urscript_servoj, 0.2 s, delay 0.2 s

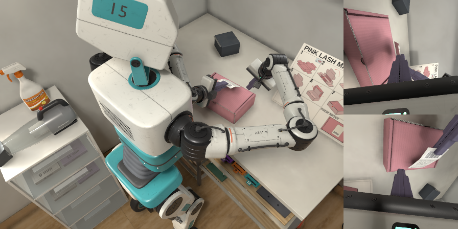R joints 81 41 -81 92 93 -69 49, 540 -105 143, 15 42 -90, -3 91 42, 0. L joints 81 3 -108 119 16 -113 25, 458 -21 162, 90 3 -43, 43 1 90, 0. Torso joints 367. Base. Camera -260 -551 1081, 37 50 -78, 72 -69 -9
servoj([1.4203, 0.7179, -1.4114, 1.6065, 1.6240, -1.2028, 0.8491]) # right
rq_move(255) # right
servoj([1.4062, 0.0440, -1.8796, 2.0845, 0.2827, -1.9694, 0.4378]) # left
rq_move(255) # left
set_torso([0.367])
set_base([0.000, 0.000, 0.0000])

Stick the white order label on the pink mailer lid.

servoj([1.4198, 0.7186, -1.4110, 1.6070, 1.6243, -1.2019, 0.8484]) # right
servoj([1.3918, 0.0086, -1.8804, 2.0650, 0.2786, -2.0022, 0.4492]) # left
rq_move(254) # left
set_base([0.000, 0.000, -0.0002])
